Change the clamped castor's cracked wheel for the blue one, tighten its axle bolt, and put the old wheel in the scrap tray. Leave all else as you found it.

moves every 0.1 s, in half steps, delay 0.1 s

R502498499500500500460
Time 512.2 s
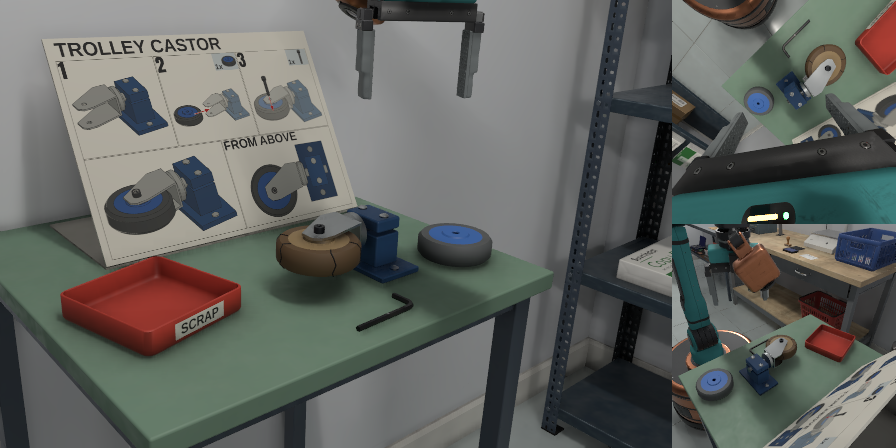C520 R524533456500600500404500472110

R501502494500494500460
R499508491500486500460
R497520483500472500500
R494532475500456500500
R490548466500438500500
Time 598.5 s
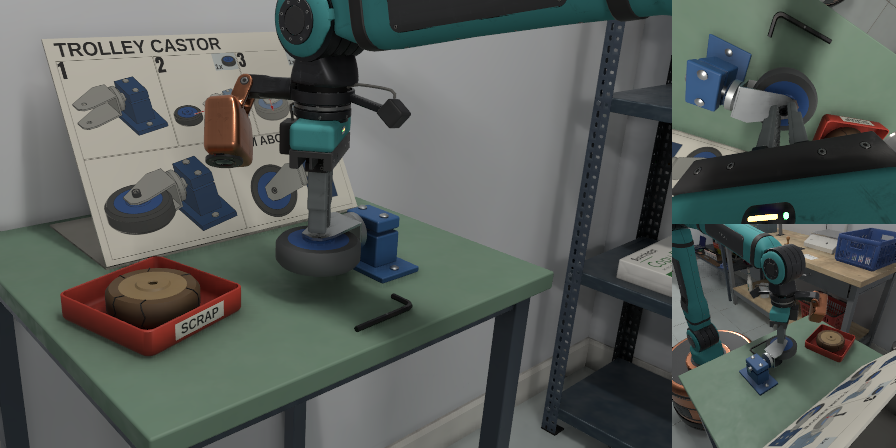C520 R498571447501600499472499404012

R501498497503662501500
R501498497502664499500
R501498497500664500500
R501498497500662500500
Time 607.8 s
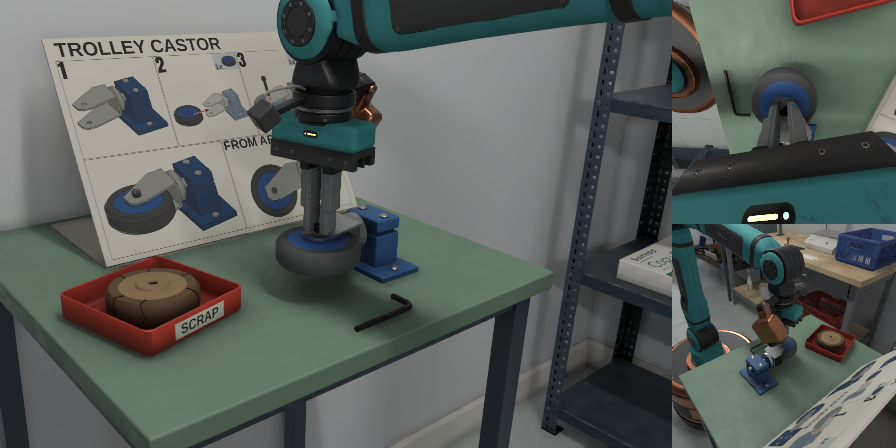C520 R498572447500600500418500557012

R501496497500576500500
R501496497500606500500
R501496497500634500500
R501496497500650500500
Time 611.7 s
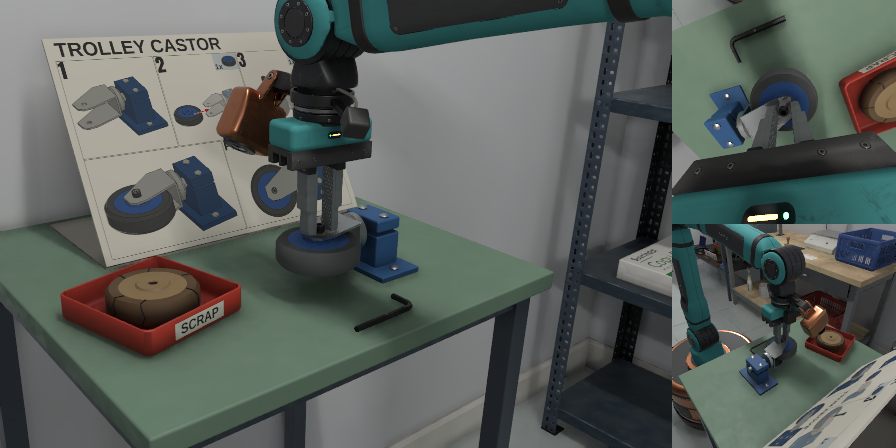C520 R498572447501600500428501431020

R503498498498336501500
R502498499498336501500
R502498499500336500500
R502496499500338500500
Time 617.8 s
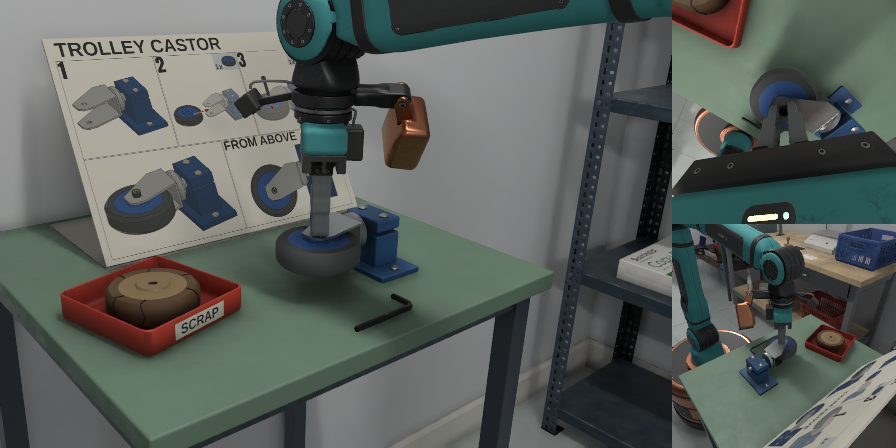C520 R498572447500600500507500600012

R501498497500558500500
R502498499500554500500
R502498499500548500500
R502498499500536500500
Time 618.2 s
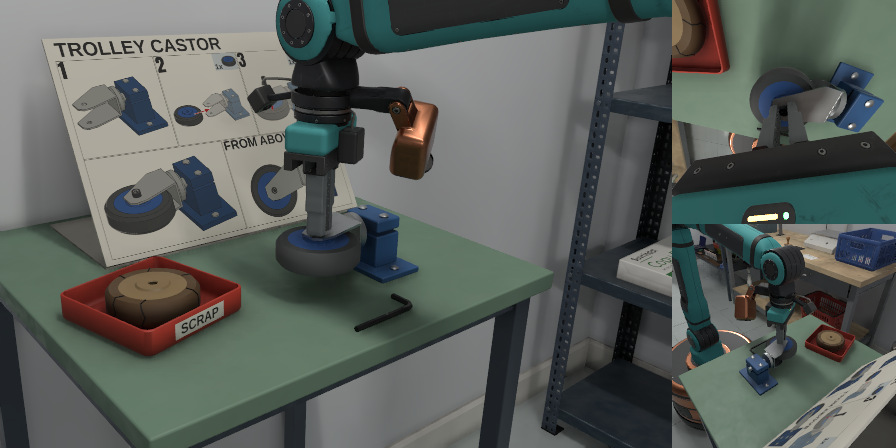C520 R498572447500600500538500592012

hold
hold
hold
hold
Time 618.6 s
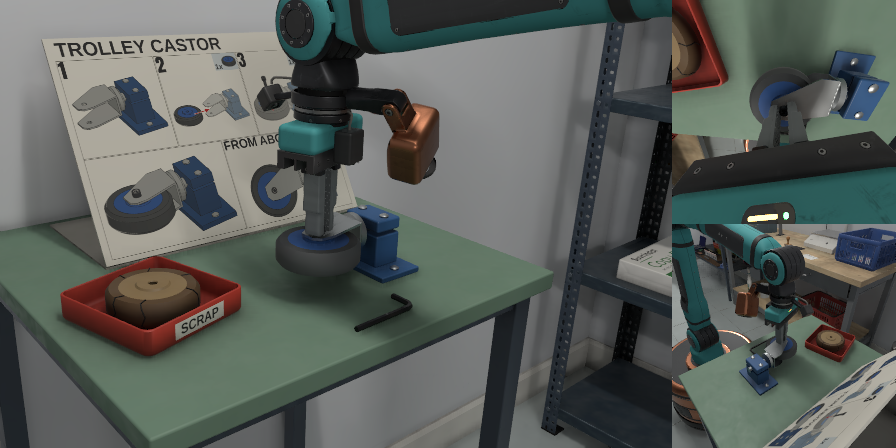C520 R498572447500600500549500587012

hold
R501498497500454500510
R501498497500408500508
R501498497500368500500
R503498498498350501500
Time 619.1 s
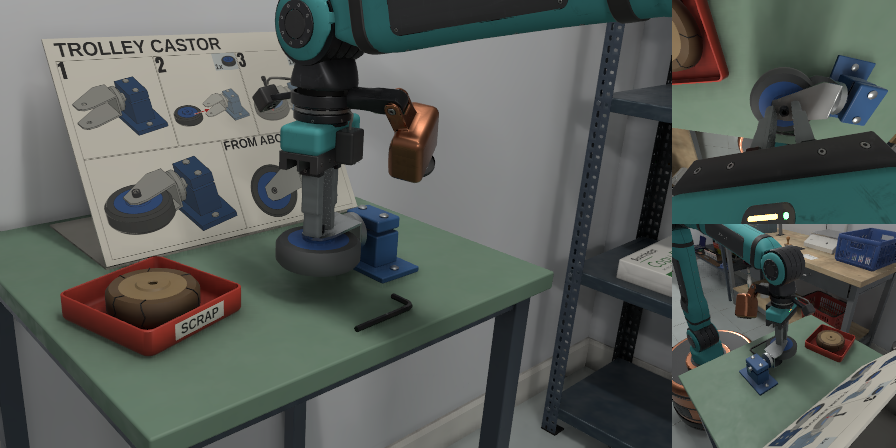C520 R498572447500600500527500596020

R503496498498344501500
R503496498500342500500
R502496499501342502500
R502498499501340502500
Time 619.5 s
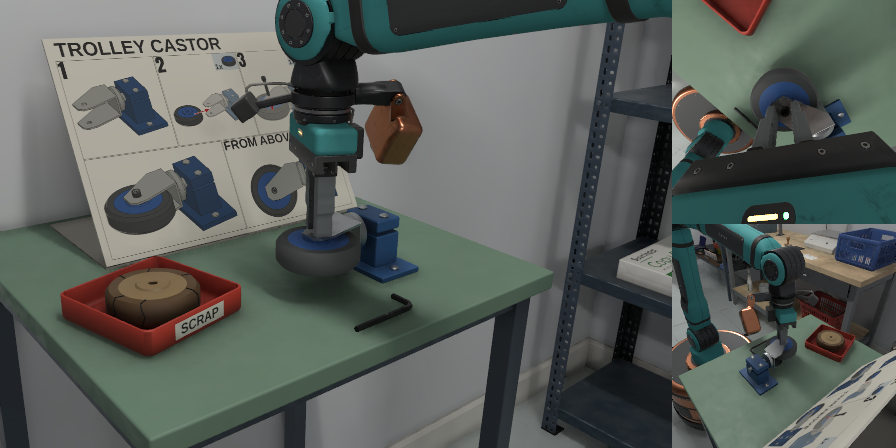C520 R498572447500600499460501592020

R502498499501340502500
R503498501500340500500
R503498498500342500500
R503496498500342500500
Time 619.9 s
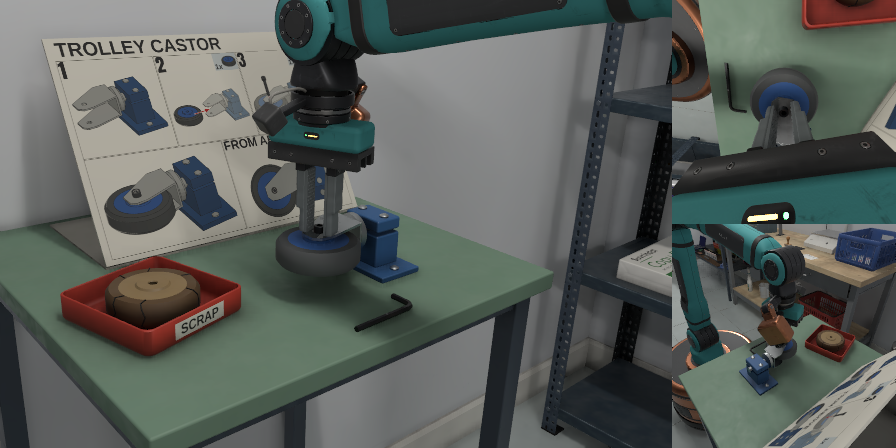C520 R498572447500600500406500533020

R503498498498342501500
R502496499498340501500
R503498501498340501500
R502498499499348503500
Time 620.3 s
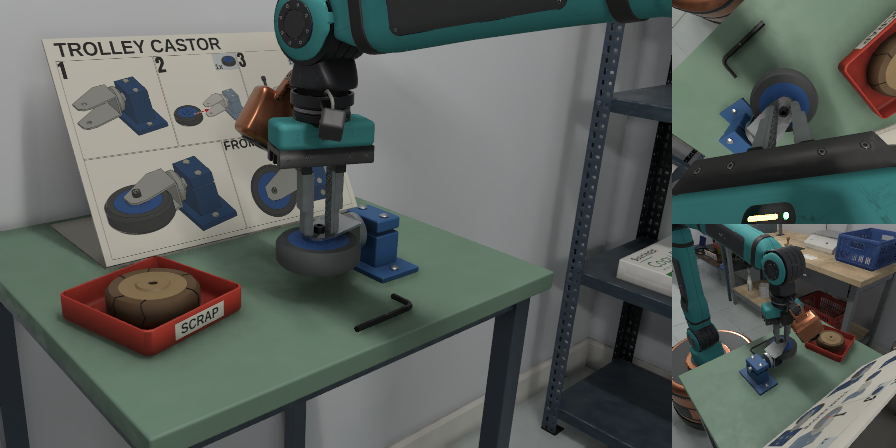C520 R498572447501600500416500445020

R502498499501386502500
R503496498501430502500
hold
R502496499500488500480
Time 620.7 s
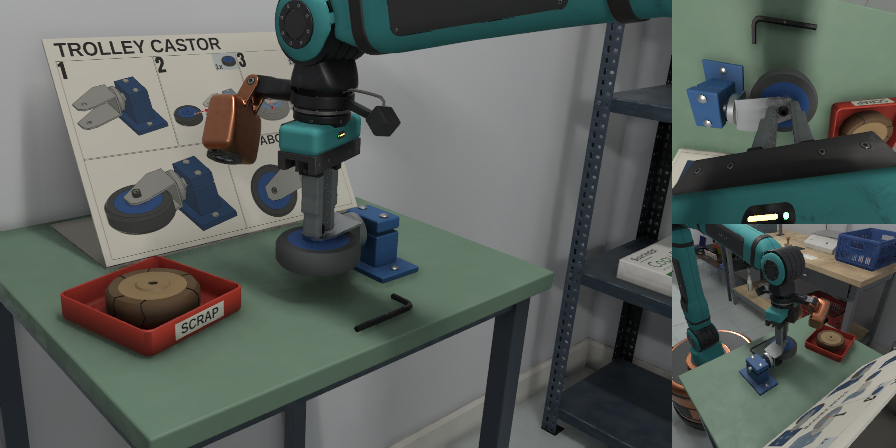C520 R498572447500600500460500408020

R502498499
R502498499
hold
R502498499500508500500
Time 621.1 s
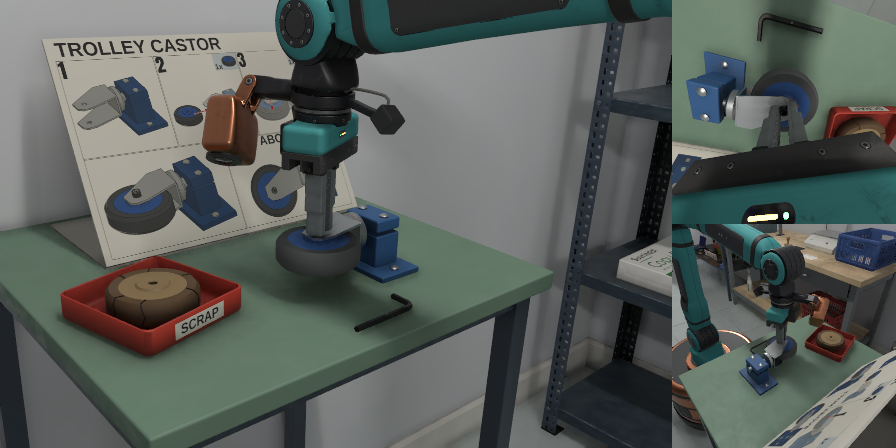C520 R498572447500600500463500407012

R502498499500546500500
R502498499500592500500
R501498497500630500500
R501498497500648500500
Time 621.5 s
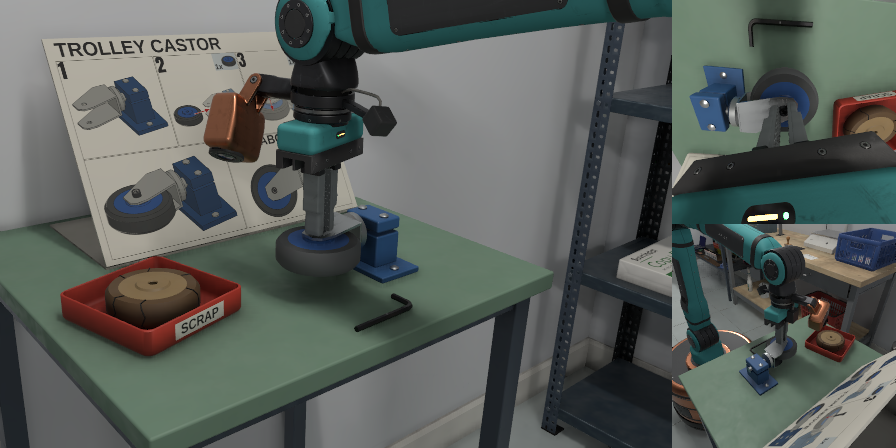C520 R498572447501600500441500419012

R501498497501654502500
R501498497501658502500
R501498497501658502500
R502498499500660500500
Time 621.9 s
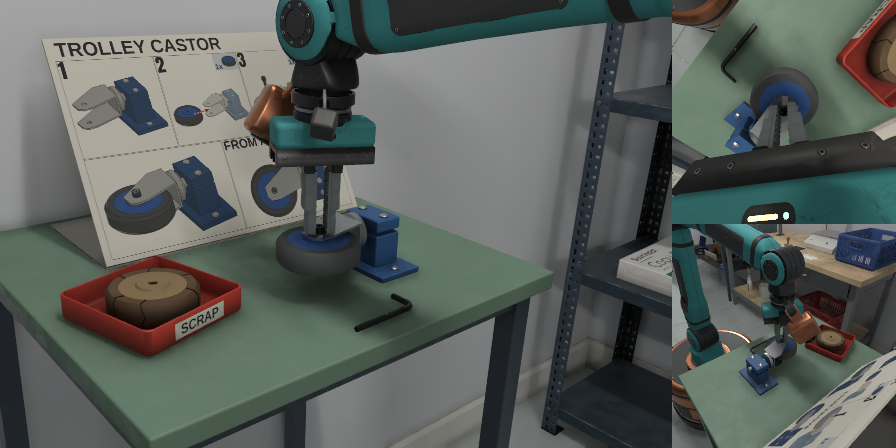C520 R498572447500600500400500495012

R502498499500660500500
R502498499500660500500
R502498499500658500500
R502498499500654500500
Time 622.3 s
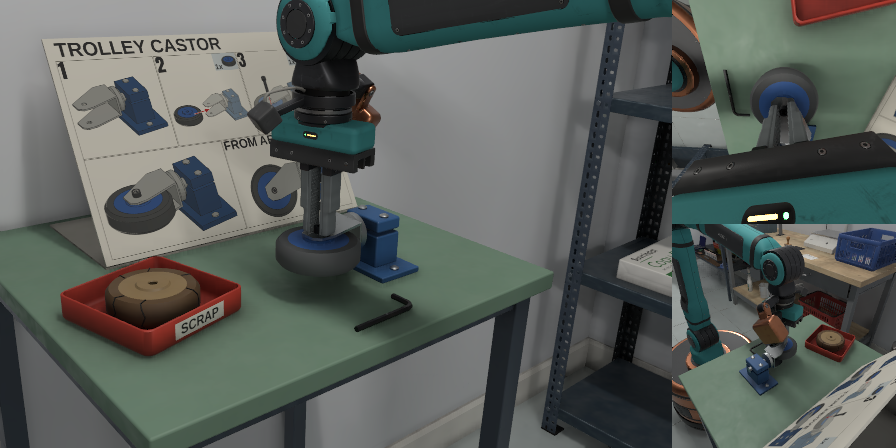C520 R498572447500600500421500561012

R502498499500464500500
hold
hold
hold
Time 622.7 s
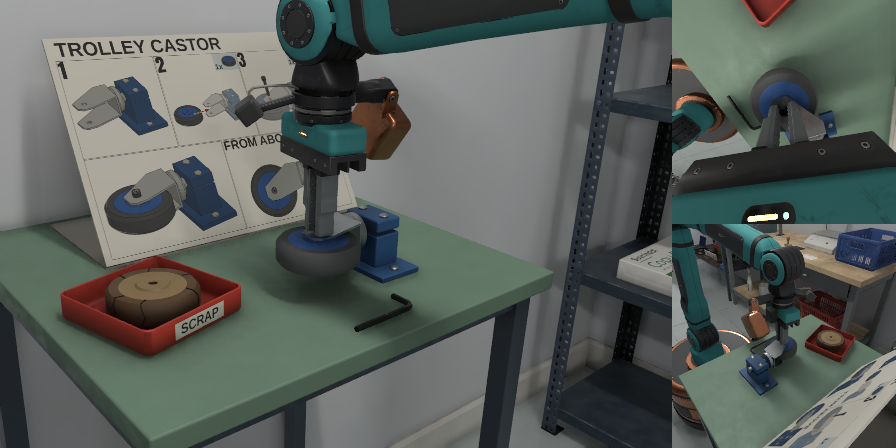C520 R498572447500600500432500573013

hold
R502496499501478502514
hold
hold
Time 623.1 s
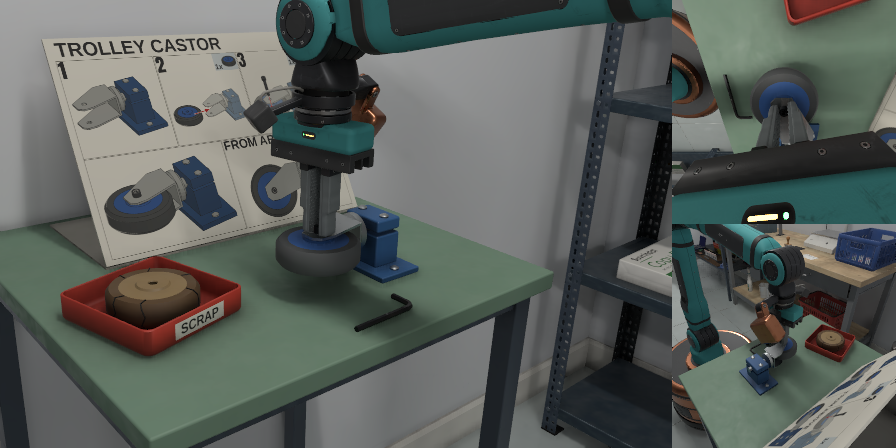C520 R498572447500600500418500558027

hold
R503492498500494500500
R503482498500486500500
R503470498500470500500
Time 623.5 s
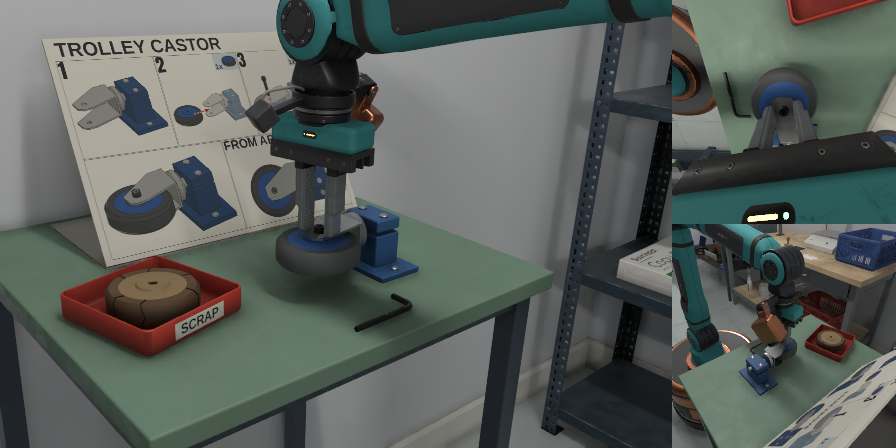C520 R498571447500600500416500555027

R506464494501452502500
R510468489501432502500
R516480480501412502500
R521494473500394500500
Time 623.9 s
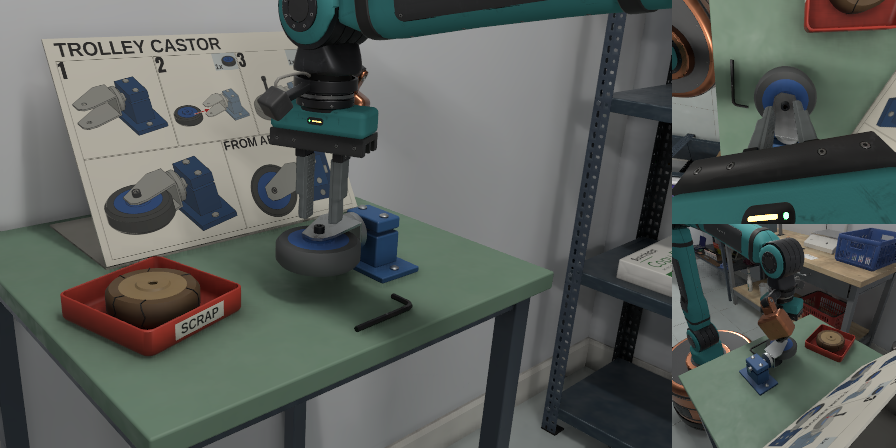C520 R499567446499600500406499534027

R525504465500376500500
R529510460500362500500
R531514459500352500500
R533514458500346500500
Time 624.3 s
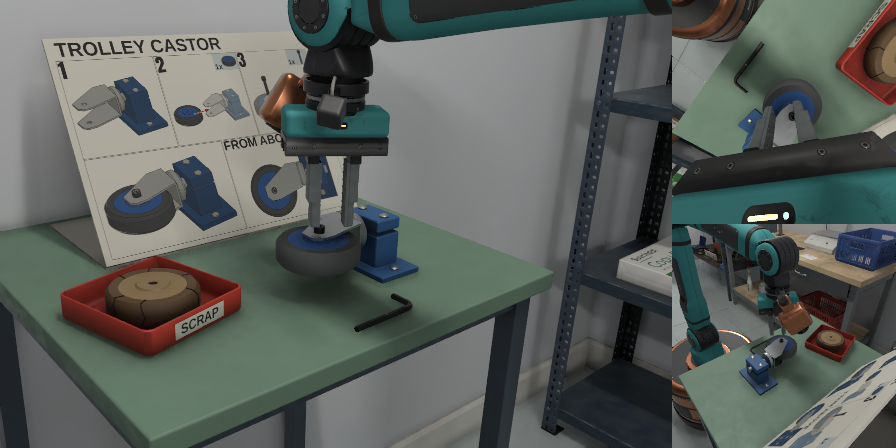C520 R502568441500600500404500473027

R533514458500344500500
R533514458500344500500
R533514458498344501500
R532514456498346501500
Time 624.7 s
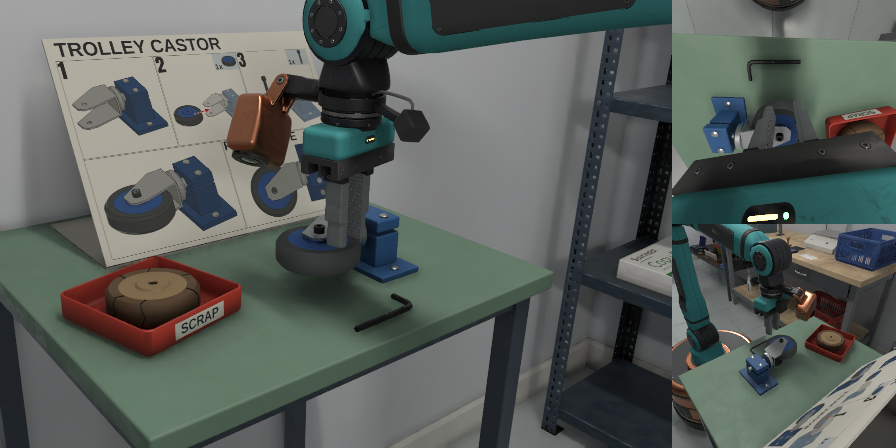C520 R507571435500600500461500408027

R530514458498346501500
R529512460500352500500
R529512463500362500500
R525514468500378500500
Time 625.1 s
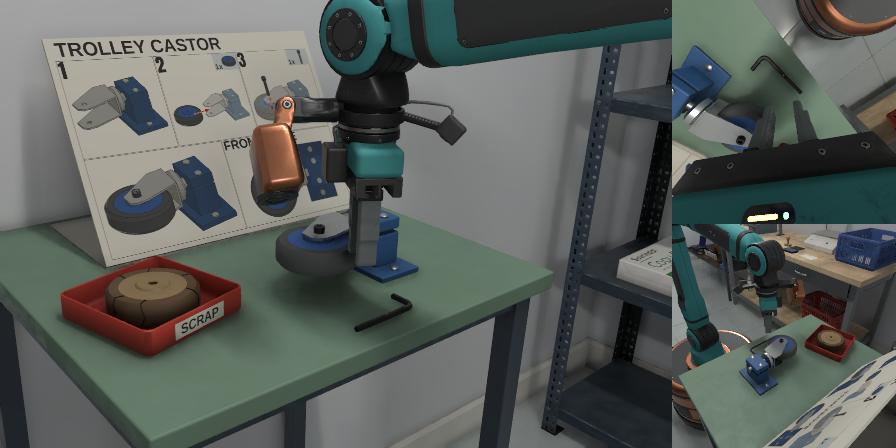C520 R511573429500600500528500404027

R519522474500398500500
R513530483500418500500
R508534490499440498500
R504530495499458498500
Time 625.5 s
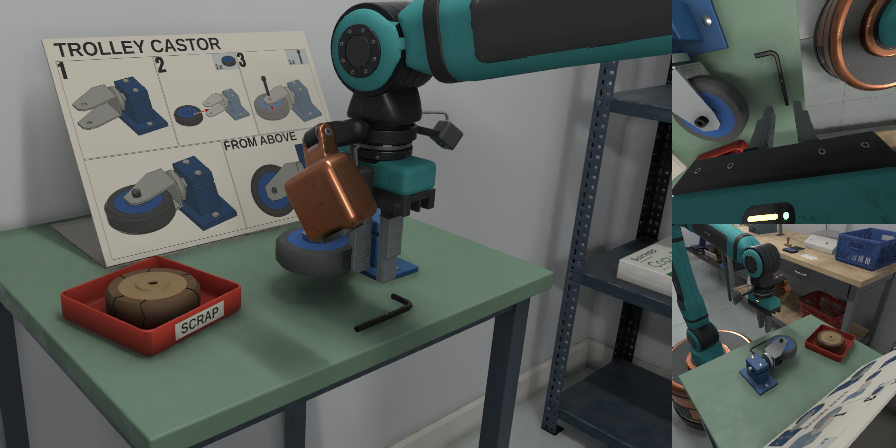C520 R513577426500600500573500432027

R503520498
hold
hold
hold
